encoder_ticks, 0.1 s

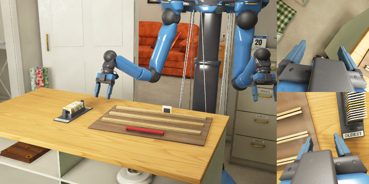R joints 41 14 109 15 -100 -30, 488 -492 92, 43 -4 -90, -9 -100 1, 62. L joints 21 -5 142 0 -109 0, 411 344 147, 44 17 -88, 36 -93 0, 94. Torso joints 698. Base. Camera 1998 205 629, -91 -29 -30, -31 95 1
2510,2205,3285,2214,905,1707,62,2290,1995,3669,2050,803,2046,94,698,0,0,2048

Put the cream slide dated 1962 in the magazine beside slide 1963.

2454,2142,3370,2201,889,1751,62,2291,1995,3669,2051,804,2045,94,698,0,0,2048
